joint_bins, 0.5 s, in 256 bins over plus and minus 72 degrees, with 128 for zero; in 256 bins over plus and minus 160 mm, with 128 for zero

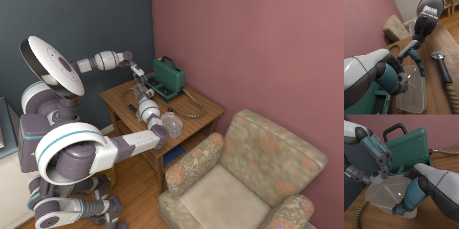R joints 86 -6 -83 69 15 -37 114, 744 476 811, -1 79 -61, 100 1 0, 93, tips 22 1 154, 30 117 157, 6 111 155. L joints 93 69 -66 76 115 -69 -65, 740 526 903, 1 0 -100, -44 90 -1, 37, tips 22 -27 153, 31 -84 154, 6 -85 155. Torso joints 420. Base. Camera 119 -726 1797, 45 57 -68, 79 -62 0

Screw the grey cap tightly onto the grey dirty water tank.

128 128 128 128 128 128 128 167 128 128 128 128 128 128 128 128 128 140 105 122 95 121 71 50 41 127 128 128 128 128 128 128 128 128 129 128 128 128
